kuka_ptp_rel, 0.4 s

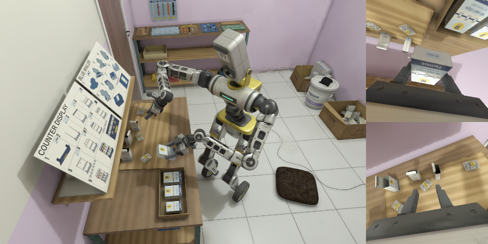R joints 108 68 -108 126 -126 99 107, 433 -372 208, 41 -53 -74, -78 -62 1, 44. L joints 50 14 -58 103 19 -61 34, 536 -79 176, 71 -52 -48, 60 80 2, 67. Torso joints 399. Base. Camera 965 527 1104, -49 -53 -69, -70 71 -4

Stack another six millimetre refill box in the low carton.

R: PTP_REL {A1 -9.57, A2 9.81, A3 -6.03, A4 -3.26, A5 -15.79, A6 -13.95, A7 -1.28}
L: PTP_REL {A1 8.69, A2 0.28, A3 -0.25, A4 -17.62, A5 24.90, A6 -11.89, A7 -16.72}
L: GRIP(64.2)
